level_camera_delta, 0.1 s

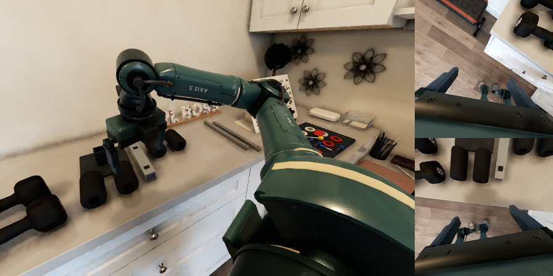R -168 246 342, -23 96 17, 59 0 81, 110. L -460 247 -70, -23 96 17, 58 0 81, 110. Base. Head -54 30. Camera 460, 0 50 87, 100 0 0

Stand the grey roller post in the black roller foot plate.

R501502502501494498500 L500500500
